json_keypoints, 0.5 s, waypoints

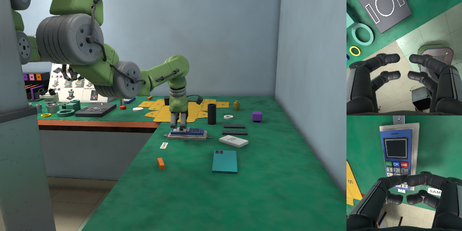R 502 -132 45, 26 11 -96, -87 -41 -28, 0, tips 0 1 146, 18 11 108, -18 11 108, -18 -11 108. L 446 430 201, 0 0 -100, -10 -100 0, 15, tips 18 16 131, 18 -15 131, -18 -14 130, -18 15 130. Base. Camera -392 -739 398, 78 56 -27, 58 -82 -3
{"right": {"points": [471.3, -145.8, 159.8, 510.7, -128.1, 47.4, 493.4, -136.4, 41.8], "thumb": [0.0, 1.1, 145.5], "index": [18.4, 11.2, 107.9], "middle": [-18.4, 11.4, 107.8], "ring": [-18.4, -10.9, 108.4]}, "left": {"points": [445.5, 429.9, 321.1, 444.3, 412.3, 201.2, 447.8, 447.1, 201.1], "thumb": [18.4, 15.5, 131.0], "index": [18.4, -15.4, 130.9], "middle": [-18.4, -14.2, 130.3], "ring": [-18.4, 14.8, 130.5]}, "base": [0.0, 0.0, 0.000]}

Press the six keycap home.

{"right": {"points": [473.3, -145.4, 168.4, 509.8, -127.8, 55.0, 492.3, -136.0, 49.9], "thumb": [0.7, -0.6, 147.1], "index": [18.4, 11.1, 107.8], "middle": [-18.4, 11.3, 108.6], "ring": [-18.4, -10.4, 108.5]}, "left": {"points": [448.3, 429.1, 320.2, 446.8, 411.4, 200.2, 450.3, 446.4, 200.2], "index": [18.4, -15.3, 131.0], "middle": [-18.4, -14.3, 130.2], "ring": [-18.4, 14.3, 130.4]}, "base": [0.1, 0.2, 0.000]}
